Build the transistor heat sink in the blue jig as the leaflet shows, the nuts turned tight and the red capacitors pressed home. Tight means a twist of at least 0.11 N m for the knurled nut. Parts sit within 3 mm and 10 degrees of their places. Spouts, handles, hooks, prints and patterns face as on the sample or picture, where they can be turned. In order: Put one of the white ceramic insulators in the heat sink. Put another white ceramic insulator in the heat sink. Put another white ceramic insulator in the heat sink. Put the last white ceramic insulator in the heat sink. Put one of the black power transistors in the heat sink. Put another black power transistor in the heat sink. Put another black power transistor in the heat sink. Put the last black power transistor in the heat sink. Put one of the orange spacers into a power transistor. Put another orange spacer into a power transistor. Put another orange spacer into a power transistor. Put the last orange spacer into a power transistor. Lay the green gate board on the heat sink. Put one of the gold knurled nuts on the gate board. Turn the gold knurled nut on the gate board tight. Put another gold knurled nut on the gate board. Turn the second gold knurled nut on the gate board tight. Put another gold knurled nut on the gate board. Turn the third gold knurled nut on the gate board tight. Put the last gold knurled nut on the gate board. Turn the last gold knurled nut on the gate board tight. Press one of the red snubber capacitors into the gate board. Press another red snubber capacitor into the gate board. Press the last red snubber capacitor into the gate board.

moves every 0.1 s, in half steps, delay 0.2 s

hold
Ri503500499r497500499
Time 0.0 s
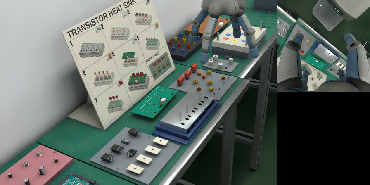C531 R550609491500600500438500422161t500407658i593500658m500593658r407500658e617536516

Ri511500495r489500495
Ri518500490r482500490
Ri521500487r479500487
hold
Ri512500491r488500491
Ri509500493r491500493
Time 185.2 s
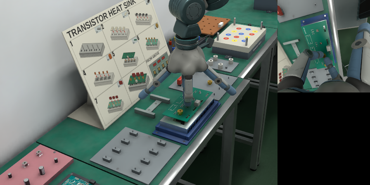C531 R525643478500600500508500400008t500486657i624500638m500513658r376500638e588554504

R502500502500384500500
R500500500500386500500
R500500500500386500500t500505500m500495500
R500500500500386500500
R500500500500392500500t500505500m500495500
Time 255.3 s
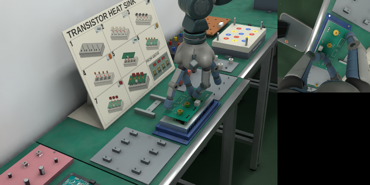C531 R531643487499600500448500585000t500493657i597500656m500508657r403500656e595552509

R500502500500576500500
R500502500500576500500
R500502502500564500500
R500502502500546500500
R500500500500494500500
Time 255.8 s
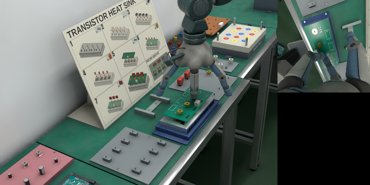C531 R531643487500600500516500599000t500493657i597500656m500507657r403500656e594551508

hold
hold
hold
hold
Rt500540463
Rt500532473i506500497m500455454r494500497
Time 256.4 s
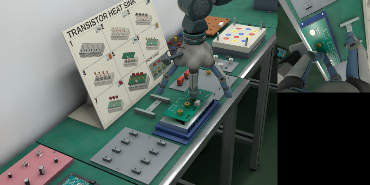C531 R531643487500600500518500598000t500493657i597500656m500508657r403500656e594551508

R500498500t500512490i515500491m500479483r485500492
Rt500494499i525500483m500504498r480500487
R500498500t500491501i520500486m500509501r482500487
Rt500491502i513500490m500509502r486500488
Rt500495502r491500493
Rr496500497
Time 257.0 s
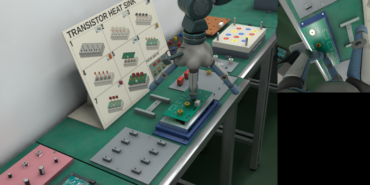C531 R531643487500600500518500598006t500487657i621500641m500512656r382500643e594551508

Rm500501500r498500499
hold
hold
R500490502500498500500
R503480506500492500500t500495500m500505500
R507476519500466500500
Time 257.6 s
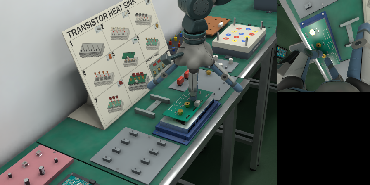C531 R531643487500600500518500598014t500484658i624500639m500516657r376500638e594551508

R511480537500440500500
R515486546500428500500m500502500
R517492550500426500500
R517496550500426500500
R517498550500424498500
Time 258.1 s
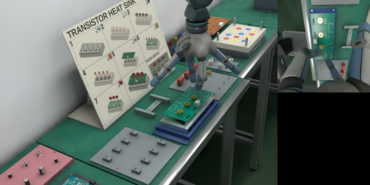C531 R533638495499600500475500597023t500479658i624500639m500521657r376500638e599550511

R517498548500424500500
R517500548500426500500
R517502548500426500500
R515504550502424500500
R515506550502424500500
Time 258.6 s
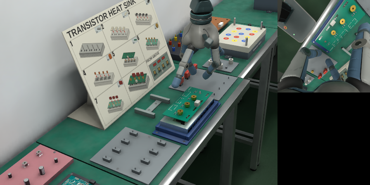C531 R538638508499600499420500559024t500479658i624500639m500521657r376500638e606549516

R517506548500426500500
R517506548500426500500
R517506548500424500500
R517508548502424500500
R517510548502424500500
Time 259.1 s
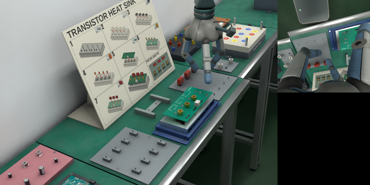C531 R542639521499600499400499495024t500479658i624500639m500521657r376500638e610549519

R517512548502424500500
R515512548500426500500
R515514546500426500500
R515516546500424500500
R517520546502424500500
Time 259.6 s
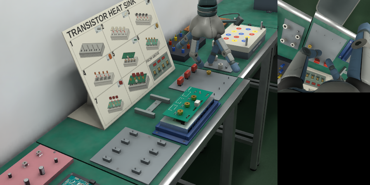C531 R546642533500600499426499433024t500479658i624500638m500521657r376500638e612550522

R515522544502426500500
R514528538502426500500
R511532535500428500500
R510530525500438500500
R506524513500454502500
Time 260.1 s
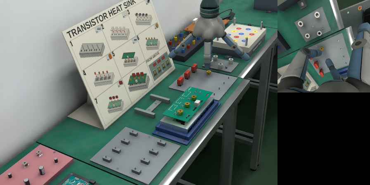C531 R550648544500600500485500401024t500479658i624500638m500521657r376500638e612551526

R503514504500476502500
R500506500502492500500
hold
hold
hold
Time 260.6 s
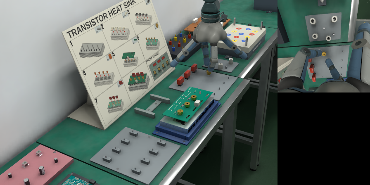C531 R551653547500600500513500401024t500479658i624500638m500521657r376500638e611552528

R500508500e503510506
R500516500e499506504
R502520500e494506503
R498520500
R500516500
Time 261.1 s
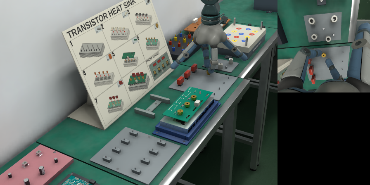C531 R552655547500600500512500401024t500479658i624500638m500521657r376500638e611553528

R502512500
hold
hold
hold
Rt500506500m500495500
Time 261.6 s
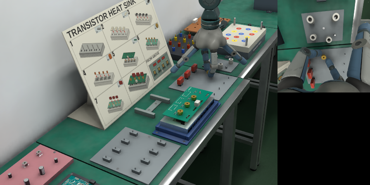C531 R551658547500600500512500401024t500479658i624500638m500521657r376500638e609554529

hold
Rt500506500m500495500
Rt500506500m500495500
Rt500502499m500499499
Rt500502498i499500501m500496498r502500501
Ri498500502r503500503
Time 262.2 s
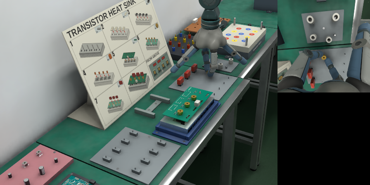C531 R551658547500600500512500401014t500485658i624500638m500517658r376500638e609554528

Rt500503499i497500503m500494498r504500504
Rm500495498r506500505
Ri498500502r503500503
hold
R500498500t500505498i499500501m500494497r502500501
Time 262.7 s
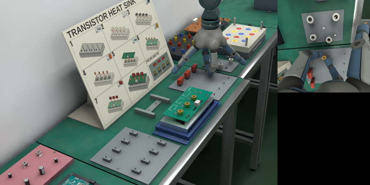C531 R551658547500600500512500401012t500485658i621500641m500516658r380500642e609554528

R500492500i498500502m500493497r501500501
R500480498i497500503m500492497r503500502
R497464490498496500500i496500503r505500504
R493452479498492500500
R485446454500488500500i497500502r504500503
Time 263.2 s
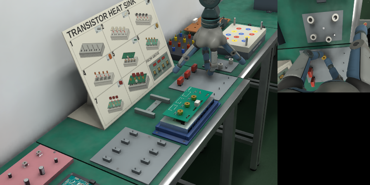C531 R551656547500600500512500401011t500486658i618500643m500516658r383500644e610554528

R477446429500484500500i495500503r501500501
R473452413500482500500i495500504
R472462407500482500500i494500504
R471470401500484500500r498500499
R469478399500482500500i499500500
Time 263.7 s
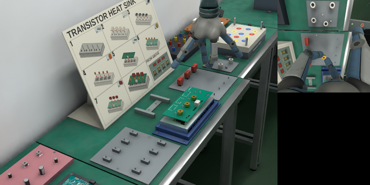C531 R547643533500600500524500403011t500486658i612500648m500516658r388500648e613551523

R469486399498482498500i499500500
R471494399498482498500
R475504411500484500500
R479512426500488500500
R485518456498492500500
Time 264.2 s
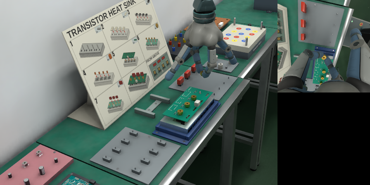C531 R540638507500600500539500408011t500486658i608500650m500516658r386500647e607550516

R493520481498494500500
R499512496
hold
hold
hold
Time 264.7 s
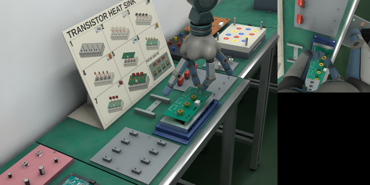C531 R536642496500600500546500411011t500486658i608500650m500516658r386500647e602551513

R500504500
R500508500
R500510500t500504498i501500500m500493496r499500499
R500510500r498500499
R500510500i502500499
R500508500500508500500m500494497
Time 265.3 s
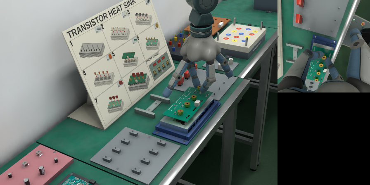C531 R536643496500600500546500411011t500486658i608500650m500516658r386500647e601551513

R500504500500546500500
R500502500500588500500i501500499r499500499
R500500500500610500500
R500500500500606500500i501500499
R498500500500568500500r499500499
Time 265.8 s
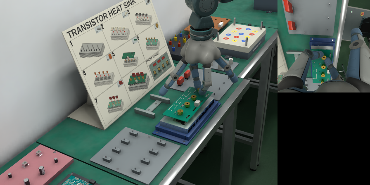C531 R537645496500600500525500403011t500486658i610500649m500516657r385500646e601551513

R498500500500528500500
hold
hold
Rt500503499m500495498
Rt500501500m500498500
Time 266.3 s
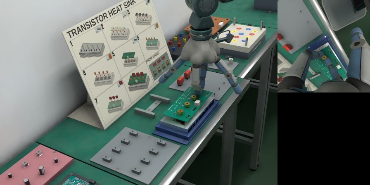C531 R536645496500600500465500406011t500486658i611500648m500516657r384500645e601551513

Rt500499500m500501500
Rt500498500m500502500
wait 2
R502498500m500499500
R502494500t500499500i506500496r496500497
R500490500i509500493r495500495
R500488500t500499499i509500493r495500495
R500490500500494500500t500500499i506500495
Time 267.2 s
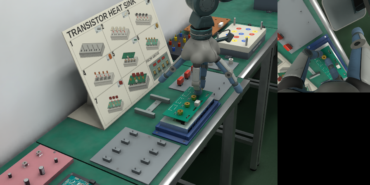C531 R537644496500600500465500406015t500483658i614500646m500517658r382500643e601551513

R500494500500462500500i505500496r498500498
R500498500500426500500r498500498
R500500500500408500500i503500498
R502500500500404500500
R500500500500404500500
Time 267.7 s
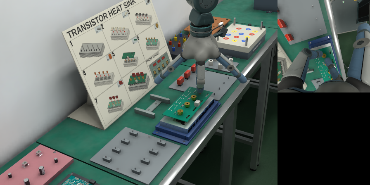C531 R536642496500600499499499400015t500483657i623500639m500517658r377500639e601551513

R500500500500406500500
R500500500500406502500
R500500500500410502500
R500498500500442500500
hold
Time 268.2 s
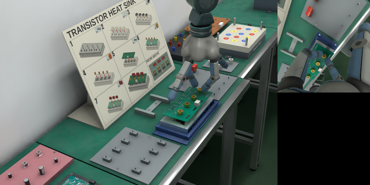C531 R536643496500600499575500434015t500483657i624500638m500517658r376500638e601551513

R500500500
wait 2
Rt500505500m500494500
R502502500
Rt500505500m500494499
Rt500505500m500494499
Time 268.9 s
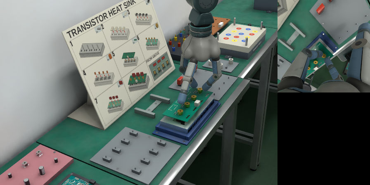C531 R536642496500600499585500448013t500484657i624500638m500516658r376500638e601551513

Rt500505500m500494500
Rt500505500
Rt500503499m500496498
R500502500500526500500t500506497i498500502m500490495r504500503
R498502500500572500500t500509495i494500505m500486492r507500506e500506502
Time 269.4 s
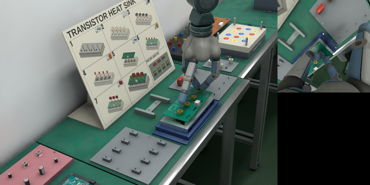C531 R537642496500600499585500448000t500491658i624500638m500508658r376500638e602551513

R500502500500606500500t500509495i493500506m500486492
R500502500500620500500i493500506r507500505
R500502500500622500500i493500505r507500505
R500502500500622500500i493500505r507500505
R500502500500622498500i493500505r507500505
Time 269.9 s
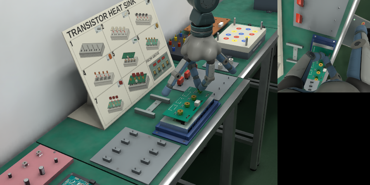C531 R537642496500600499546500411000t500492658i618500643m500507658r382500643e602551513

R500502500500622498500i493500505r507500505
R500502500500620500500i493500505r507500504
R500502502500620500500i495500503r507500504
R500502502500622498500i499500500r506500503
R500502502500622498500t500509495i502500499r506500503
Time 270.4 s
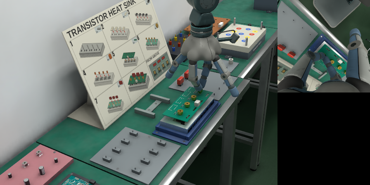C531 R537642496500600500441500419000t500492658i608500651m500507658r393500651e602551513

R500502500500622500500i499500500r505500502e500506502
R500502500500622500500i497500501
R500502502500622500500i499500501r502500501
R500502500500620500500i496500502
R500502500500620500500
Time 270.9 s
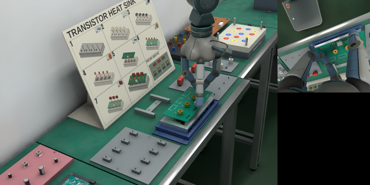C531 R537642496500600500403500526000t500492658i604500653m500508658r402500655e602551513

R500502500498622500500i500500499
R500502500500622500500i499500500
R500502500500620500500i497500501
R500502500500620500500i495500502
R500502500500622500500
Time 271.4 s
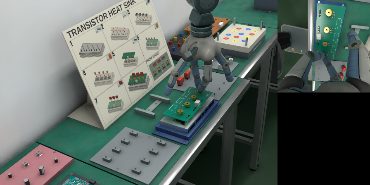C531 R537643496500600500479500598000t500492658i602500654m500507658r403500656e601551513

R500502500500622500500
R500502500500622500500
R500502500500594500500t500508496i502500499m500488493r497500499
R500502500500548500500t500503498i513500493m500495496r487500493
Rt500496499i517500490m500503499r481500488
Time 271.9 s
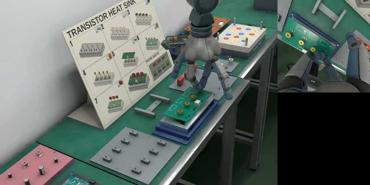C531 R537643496500600500578500563000t500492658i597500655m500507658r403500656e601550513

R500500500t500494500i520500487m500506500r481500487
Ri516500489r486500490
Ri511500491r491500493
R500500500r494500495
hold
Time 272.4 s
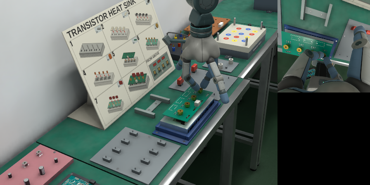C531 R537643496500600500589500545006t500487657i618500643m500512657r381500643e601550512

hold
R500500500500454500500
R500500500500408500500
R500500500500386500500
R500500500500386500500e505508503
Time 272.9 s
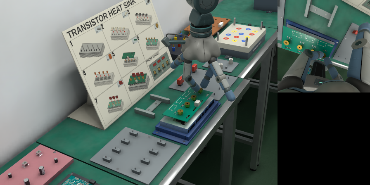C531 R537643496500600500577500564008t500486658i624500638m500514658r376500638e601550512

R500500500500386500500
R502500502500384500500
R500500500498384500500
R500500500500386500500
R500500500500386500500
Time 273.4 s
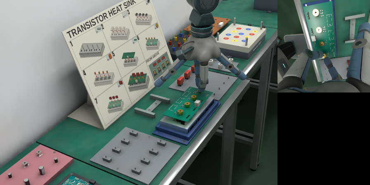C531 R537643496500600500484500599008t500486658i624500638m500514658r376500638e602551513

R500500498500384500500
R500500500500384500500
R500500500500386500500
R500500500500386500500
R500500500500386500500
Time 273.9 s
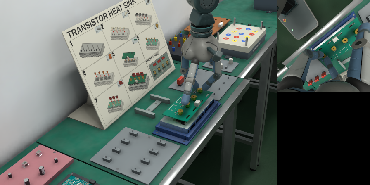C531 R537643496500600500407500536008t500486658i624500638m500514658r376500638e602551513

R500500500500386500500
R500500500500384500500
R500500500500384500500
R500498500500386500500
R500500500502386502500
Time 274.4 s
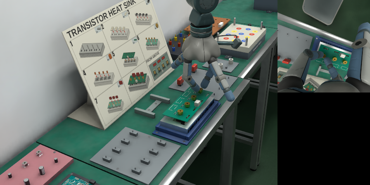C531 R537643496500600499422500438008t500486658i624500638m500514658r376500638e602551513

R500500500500384502500
R500500500500384500500
R500500502500386500500
R500500500502386500500
R500500500500386502500
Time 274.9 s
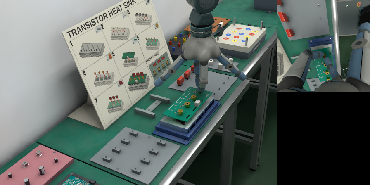C531 R537643496500600499515499401008t500486658i624500638m500514658r376500638e602551513

R500500498500384500500
R500500500500386500500t500505500m500495500
R500500500500386500500
R500500500500392502500t500505500m500494500
R500500500500430502500t500501499m500498499
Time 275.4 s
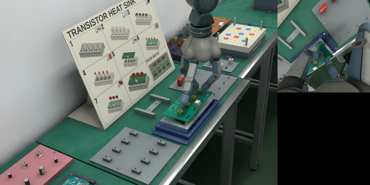C531 R536643496500600500593500462004t500489658i624500638m500512658r376500638e601551513

R500502500t500504498i499500501m500493497r501500501
Rt500508496i495500504m500489494r505500504
Rt500509496i493500506m500487493r507500506
Ri493500506r507500506
R500502500500526500500i493500505r507500505
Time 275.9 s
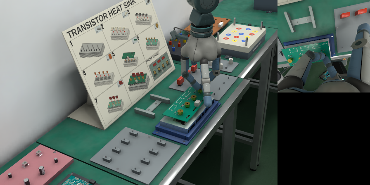C531 R537643496500600500600500503000t500493657i621500641m500508657r379500641e602551513

R500502502500570500500i493500505r507500505
R500502500500602500500i493500505r507500505e500506502
R500502500500614498500i493500505r507500505
R500502500500616500500i493500505r507500505
R500502500500616500500i493500504r507500504
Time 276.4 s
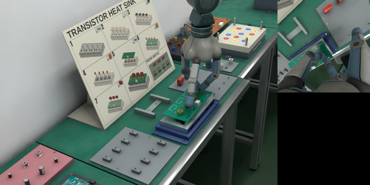C531 R537643496500600500588500453000t500493657i611500649m500508657r389500648e602551513

R500502500500616500500i496500502
R500502500500616500500
R500502500500616500500i497500502r504500502
R500502500500616500500i496500502r504500502
R498502500500616498500r504500502
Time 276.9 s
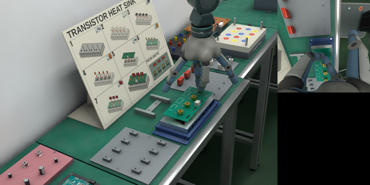C531 R537643496499600500503500400000t500493657i604500653m500508657r397500653e602551513

R498502500498614498500i499500500r503500501
R498502500500614500500i498500501r503500501
R500502500500616500500i497500501
R500502500500616500500
R500502500500614500500e502504502
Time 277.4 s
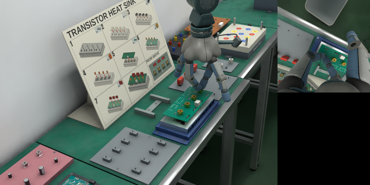C531 R537643496500600500415500447000t500493657i599500655m500508657r402500656e601551513

R498502500500614500500
R500502500500616500500
R498502500500616500500
R500502500500616500500
R500502500500616500500
